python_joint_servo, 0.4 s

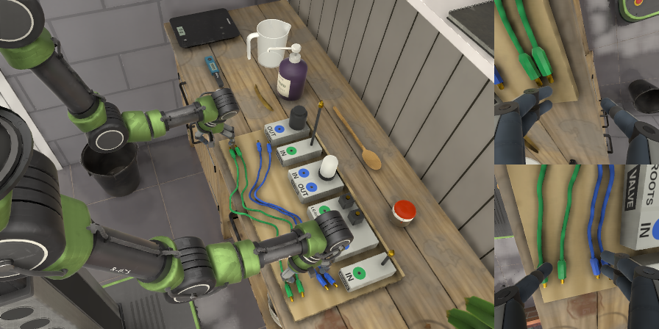R joints -1 21 63 0 -114 0, 559 -214 61, 18 0 -98, 98 1 18, 71, tips 0 -45 145, 12 43 147, -12 43 147. L joints 7 6 79 -24 -107 -26, 480 329 38, 23 13 -96, -92 36 -17, 71, tips 0 45 145, 12 -43 146, -12 -43 146. Torso joints 842. Base. Camera 260 -512 1099, 21 54 -81, 94 -35 2
right.servo_j([-0.011, 0.372, 1.091, 0.004, -1.982, 0.003])
right.gripper.move(0.071)
right.move_thumb(0.000, -0.045, 0.145)
right.move_index(0.012, 0.043, 0.147)
right.move_middle(-0.012, 0.043, 0.147)
left.servo_j([0.125, 0.105, 1.374, -0.412, -1.859, -0.449])
left.gripper.move(0.071)
left.move_thumb(0.000, 0.045, 0.145)
left.move_index(0.012, -0.043, 0.146)
left.move_middle(-0.012, -0.043, 0.146)
torso.move(0.842)
base.move(0.000, 0.000, 0.000)

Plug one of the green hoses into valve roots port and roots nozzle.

right.servo_j([0.025, 0.384, 1.034, -0.017, -1.937, -0.036])
right.move_index(0.012, 0.044, 0.147)
right.move_middle(-0.012, 0.044, 0.147)
left.servo_j([0.094, 0.142, 1.311, -0.413, -1.880, -0.411])
left.move_index(0.012, -0.044, 0.147)
left.move_middle(-0.012, -0.044, 0.147)
